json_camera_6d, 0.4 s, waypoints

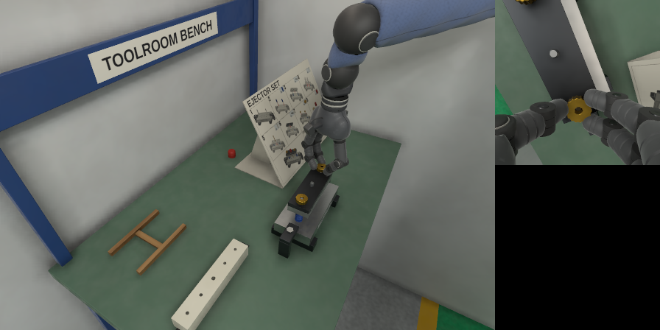R 205 0 807, 1 78 63, -53 -53 67, 16, tips 0 -21 176, 15 16 177, -15 17 177. Base. Camera 655, -1 -78 -63
{"arm": {"position": [0.205, 0.000, 0.807], "rotation": [-0.850, 0.339, -0.404, -0.527, -0.526, 0.667], "gripper": 0.016, "thumb": [0.000, -0.021, 0.176], "index": [0.015, 0.016, 0.177], "middle": [-0.015, 0.017, 0.177]}, "base": [0.000, 0.000, 0.000]}

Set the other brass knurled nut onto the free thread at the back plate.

{"arm": {"position": [0.206, -0.001, 0.808], "rotation": [-0.768, 0.408, -0.493, -0.640, -0.473, 0.606], "gripper": 0.021, "thumb": [0.000, -0.025, 0.176], "index": [0.015, 0.019, 0.177], "middle": [-0.015, 0.020, 0.177]}, "base": [0.000, 0.000, 0.000]}
